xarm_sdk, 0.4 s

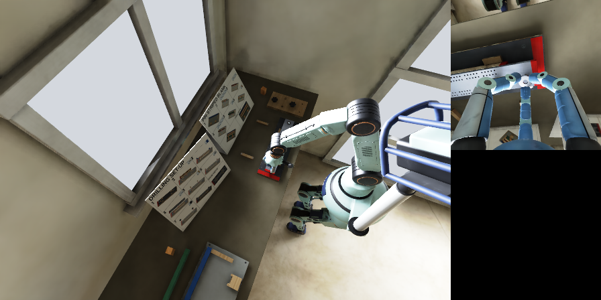R 369 82 73, -1 -1 -100, 64 77 -1, 16, tips 0 -18 146, 13 7 146, -14 7 146. Base. Camera 343 646 1238, 23 -42 -88, -90 -43 -3
arm.set_servo_cartesian([368.6, 81.7, 73.1, -179.2, -0.4, 140.3])
arm.set_gripper_position(98)
arm.move_thumb(0.0, -17.9, 146.4)
arm.move_index(13.2, 7.0, 145.8)
arm.move_middle(-14.0, 7.5, 145.9)
base.move(0.0, 0.0, 0.0)

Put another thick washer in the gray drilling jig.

arm.set_servo_cartesian([369.0, 81.9, 69.6, -179.3, -0.4, 140.3])
arm.set_gripper_position(8)
arm.move_thumb(0.0, -8.5, 142.3)
arm.move_index(9.2, 1.0, 141.8)
arm.move_middle(-8.0, -0.5, 141.9)
base.move(0.0, 0.1, 0.0)
